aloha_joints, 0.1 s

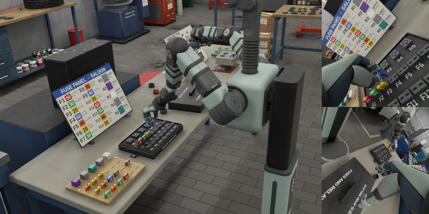R joints 124 40 11 45 4 -96 -125, 519 -427 196, 0 0 -100, -14 99 0, 81, tips 13 -10 103, 18 89 104, 3 90 105, -11 90 102. L joints 137 -6 29 116 32 15 22, 508 72 90, 5 0 -100, -100 -6 -5, 2, tips 13 -30 104, 21 -44 106, 4 -46 106, -9 -36 47. Torso joints 720. Base. Camera -356 1321 920, 48 -75 -44, -86 -51 -6
[2.389, -0.109, 0.510, 2.022, 0.552, 0.265, 0.384, 0.03, 0.013, -0.030, 0.104, 0.021, -0.044, 0.106, 0.004, -0.046, 0.106, -0.009, -0.036, 0.047, 2.160, 0.698, 0.195, 0.791, 0.066, -1.668, -2.180, 1.00, 0.013, -0.010, 0.103, 0.018, 0.089, 0.104, 0.003, 0.090, 0.105, -0.011, 0.090, 0.102, 0.720, 0.000, 0.000, 0.000]

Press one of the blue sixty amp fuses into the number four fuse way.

[2.322, -0.143, 0.500, 1.987, 0.557, 0.304, 0.405, 0.00, 0.015, -0.047, 0.098, 0.018, -0.036, 0.102, 0.004, -0.037, 0.101, -0.009, -0.035, 0.048, 2.163, 0.697, 0.194, 0.796, 0.067, -1.666, -2.180, 1.00, 0.013, -0.010, 0.103, 0.018, 0.089, 0.104, 0.003, 0.090, 0.105, -0.011, 0.090, 0.102, 0.720, 0.000, 0.000, 0.000]
